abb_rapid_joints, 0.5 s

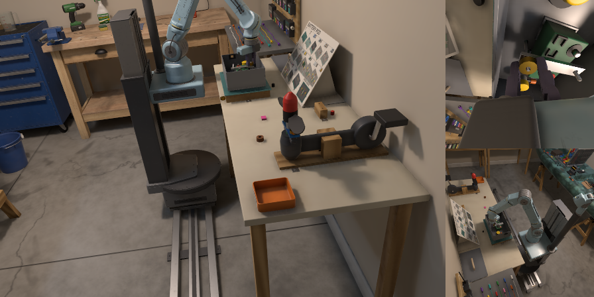R joints 22 23 -7 118 -8 46 18, 441 -194 950, 0 1 -100, -87 -49 0, 24. Torso joints 499. Base. Camera 226 -1924 1539, 1 85 -52, 99 -7 -11
MoveAbsJ [21.9,23.3,-6.6,117.6,-7.6,46.3,17.5], vmax, fine, tool0;
g_MoveTo 23.8;
Set_torso [499.2];
Set_base [0.0,0.0,0.0];

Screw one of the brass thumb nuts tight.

MoveAbsJ [10.7,25.3,-23.0,116.5,2.3,48.3,72.3], vmax, fine, tool0;
g_MoveTo 0.0;
